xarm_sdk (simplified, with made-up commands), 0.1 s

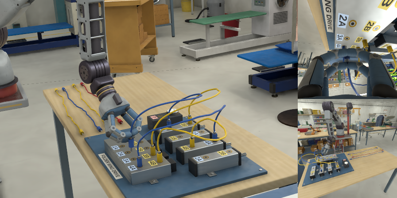R 533 -357 104, 19 -64 -74, 97 26 2, 0, tips 18 -4 131, 18 4 132, -18 7 130, -18 -7 130. Base. Camera 151 -1615 661, 32 89 -31, 93 -36 -7
arm.set_servo_cartesian([533.2, -357.0, 104.2, 178.5, 42.0, 104.1])
arm.set_gripper_position(0)
arm.move_thumb(18.4, -4.2, 131.2)
arm.move_index(18.4, 4.4, 131.9)
arm.move_middle(-18.4, 7.2, 129.7)
arm.move_ring(-18.4, -7.3, 129.9)
base.move(0.0, 0.0, 0.0)

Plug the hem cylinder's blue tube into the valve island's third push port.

arm.set_servo_cartesian([533.3, -351.6, 87.9, 178.8, 46.2, 104.3])
arm.move_thumb(18.4, 20.1, 106.8)
arm.move_index(18.4, -32.6, 92.9)
arm.move_middle(-18.4, -26.6, 97.7)
arm.move_ring(-18.4, 26.7, 97.7)
base.move(0.0, 0.1, 0.0)
